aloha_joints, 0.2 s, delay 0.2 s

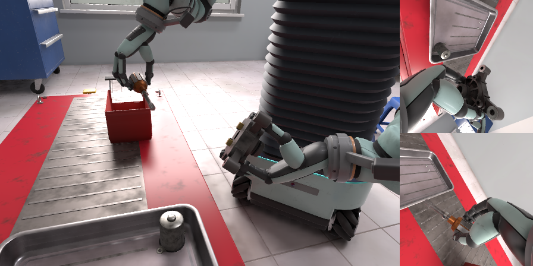R joints 16 31 -1 121 37 -105 81, 471 -341 474, -15 1 -99, 85 -52 -13, 26, tips 14 20 104, 17 59 105, 3 59 105. L joints 47 1 -6 51 114 -69 86, 571 -63 462, 17 -87 47, -12 45 88, 60, tips 13 -3 105, 17 -75 108, 4 -77 106. Torso joints 22. Camera 874 31 633, -78 -42 -46, -49 87 3
[0.816, 0.026, -0.110, 0.892, 1.992, -1.200, 1.494, 0.75, 0.013, -0.003, 0.105, 0.017, -0.075, 0.108, 0.004, -0.077, 0.106, 0.277, 0.543, -0.018, 2.114, 0.647, -1.839, 1.420, 0.33, 0.014, 0.020, 0.104, 0.017, 0.059, 0.105, 0.003, 0.059, 0.105, 0.022]

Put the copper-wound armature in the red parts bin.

[0.823, 0.024, -0.148, 0.898, 2.028, -1.272, 1.588, 0.57, 0.016, -0.043, 0.097, 0.016, -0.060, 0.108, 0.004, -0.063, 0.103, 0.072, 0.524, 0.154, 2.117, 0.631, -1.743, 1.544, 0.14, 0.016, 0.049, 0.093, 0.017, 0.038, 0.098, 0.003, 0.049, 0.101, 0.022]
